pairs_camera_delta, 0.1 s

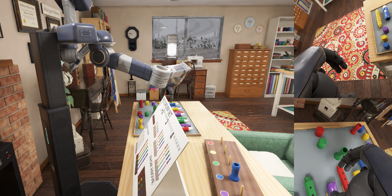R 136 14 1198, 0 98 19, -67 -14 73, 48, tips 15 15 124, 24 78 126, 7 78 126, -10 40 66, -21 39 60. L -291 -265 1472, 1 96 29, -91 13 -40, 49, tips 15 -15 124, 24 -79 125, 6 -79 125, -10 -40 66, -22 -39 59. Base. Camera 496, -1 -96 -29

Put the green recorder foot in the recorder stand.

R: position x=-25 y=-4 z=+34 rotation rx=+3.7 ry=-10.7 rz=-2.7 grip=+1 thumb thumb_x=+0 thumb_y=-1 thumb_z=+0 index index_x=+0 index_y=-1 index_z=+0 middle middle_x=+0 middle_y=+0 middle_z=+0 ring ring_x=+0 ring_y=+0 ring_z=+0 little little_x=+0 little_y=+0 little_z=+0 | L: position x=+0 y=+0 z=+0 grip=+1 thumb thumb_x=+0 thumb_y=+0 thumb_z=+0 index index_x=+0 index_y=+0 index_z=+0 middle middle_x=+1 middle_y=+0 middle_z=+0 ring ring_x=+0 ring_y=+0 ring_z=+0 little little_x=+0 little_y=+0 little_z=+0 | base forward=+0 left=+0 turn_left=+0.0
